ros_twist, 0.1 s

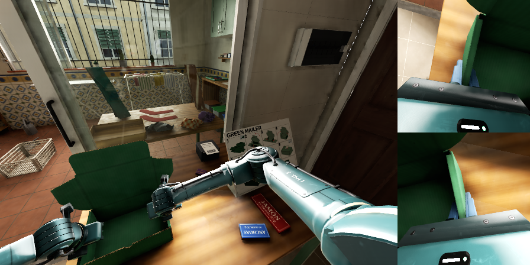R 483 -38 29, 46 1 -89, 2 -100 1, 9. L 473 211 27, 42 1 -91, 3 -100 0, 9. Base. Camera 109 -34 584, 81 -32 -49, -37 -93 0

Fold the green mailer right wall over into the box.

right_twist: {linear: {x: 0.019, y: 0.002, z: 0.112}, angular: {x: 0.04, y: -0.02, z: -0.04}}
right_gripper: {position: 0.008}
left_twist: {linear: {x: 0.001, y: 0.021, z: -0.011}, angular: {x: 0.05, y: 0.08, z: 0.03}}
left_gripper: {position: 0.006}
cmd_vel: {linear: {x: 0.000, y: 0.000}, angular: {z: 0.00}}
